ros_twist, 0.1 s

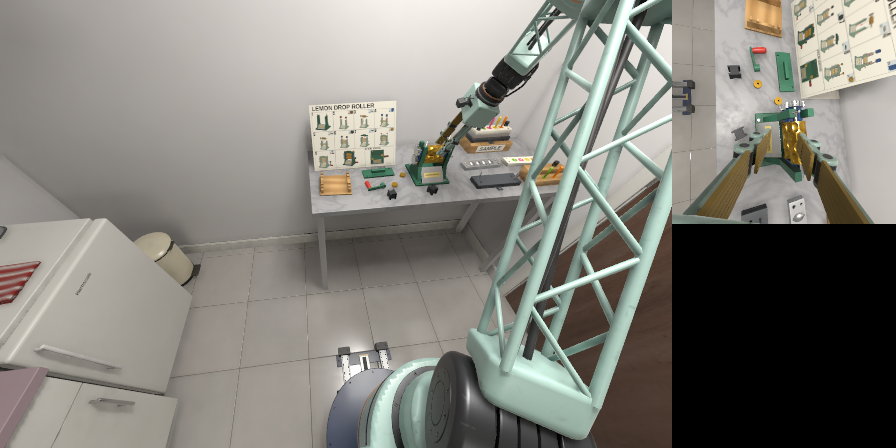R 902 -357 196, 33 19 -93, 93 -22 29, 52. Base. Camera 57 201 741, 64 -8 -76, -12 -99 0

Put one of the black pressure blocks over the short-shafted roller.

twist: {linear: {x: -0.069, y: 0.005, z: -0.068}, angular: {x: 0.58, y: -0.13, z: -0.36}}
gripper: {position: 0.052}
cmd_vel: {linear: {x: 0.000, y: 0.000}, angular: {z: 0.00}}
